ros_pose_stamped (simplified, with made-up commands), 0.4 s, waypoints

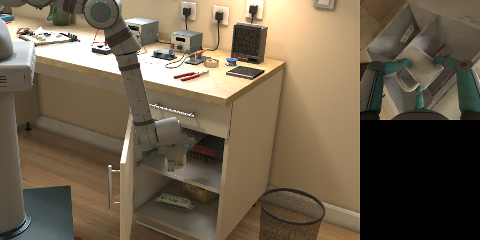R 645 73 497, 27 71 -65, 24 60 76, 76, tips 0 -41 178, 45 22 178, -46 23 179. Camera 233 -1440 1267, 25 89 -37, 97 -25 5
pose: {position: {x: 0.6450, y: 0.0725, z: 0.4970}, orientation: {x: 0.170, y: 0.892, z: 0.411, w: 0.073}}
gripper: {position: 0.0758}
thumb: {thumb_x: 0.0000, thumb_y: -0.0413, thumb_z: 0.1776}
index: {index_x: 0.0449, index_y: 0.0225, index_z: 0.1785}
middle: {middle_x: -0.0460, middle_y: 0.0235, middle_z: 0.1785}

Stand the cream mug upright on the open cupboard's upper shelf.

pose: {position: {x: 0.7097, y: 0.1239, z: 0.4424}, orientation: {x: 0.231, y: 0.879, z: 0.403, w: 0.105}}
gripper: {position: 0.0607}
thumb: {thumb_x: 0.0000, thumb_y: -0.0413, thumb_z: 0.1777}
index: {index_x: 0.0209, index_y: 0.0219, index_z: 0.1723}
middle: {middle_x: -0.0221, middle_y: 0.0229, middle_z: 0.1725}
